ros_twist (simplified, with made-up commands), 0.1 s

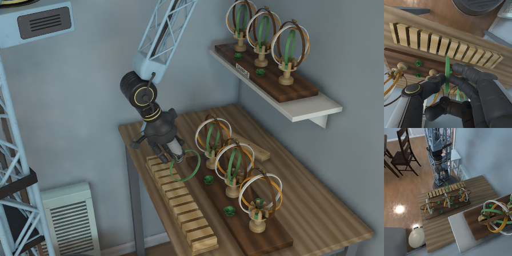R 344 -309 209, 38 -7 -92, 16 99 -1, 5, tips 0 -16 176, 30 18 178, 0 12 178, -30 -25 119. Base. Camera -367 -1114 949, 60 61 -51, 71 -70 0

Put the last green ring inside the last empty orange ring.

twist: {linear: {x: -0.107, y: -0.219, z: 0.018}, angular: {x: -0.04, y: -0.29, z: 0.25}}
gripper: {position: 0.000}
thumb: {thumb_x: 0.000, thumb_y: 0.000, thumb_z: 0.000}
index: {index_x: 0.000, index_y: 0.000, index_z: 0.000}
middle: {middle_x: 0.000, middle_y: 0.000, middle_z: 0.000}
ring: {ring_x: 0.000, ring_y: 0.000, ring_z: 0.000}
cmd_vel: {linear: {x: 0.000, y: 0.000}, angular: {z: 0.00}}
